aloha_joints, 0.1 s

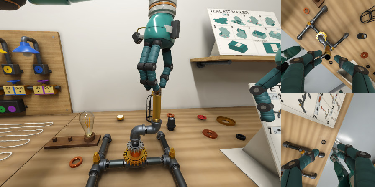R joints 90 66 -72 112 -82 88 23, 416 -190 223, 0 0 -100, -75 -67 0, 47, tips 0 -32 145, 12 31 147, -12 31 146. L joints 97 38 -65 86 95 -100 -139, 471 48 270, -1 2 -100, 89 -46 -2, 31, tips 0 25 145, 12 -24 147, -12 -24 146. Torso joints 487. Base. Head 14 15. Camera 199 23 313, 94 24 -25, 25 -97 0
[1.690, 0.661, -1.141, 1.496, 1.660, -1.743, -2.419, 0.25, 0.000, 0.025, 0.145, 0.012, -0.024, 0.147, -0.012, -0.024, 0.146, 1.565, 1.151, -1.254, 1.952, -1.431, 1.539, 0.408, 0.37, 0.000, -0.032, 0.145, 0.012, 0.031, 0.147, -0.012, 0.031, 0.146, 0.487, 0.000, 0.000, 0.000, 0.250, 0.254]

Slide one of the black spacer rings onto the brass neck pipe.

[1.746, 0.679, -1.117, 1.481, 1.712, -1.794, -2.391, 0.28, 0.000, 0.028, 0.145, 0.012, -0.027, 0.147, -0.012, -0.027, 0.146, 1.564, 1.149, -1.255, 1.950, -1.432, 1.538, 0.408, 0.37, 0.000, -0.032, 0.145, 0.012, 0.031, 0.147, -0.012, 0.031, 0.146, 0.487, 0.000, 0.000, 0.000, 0.250, 0.254]
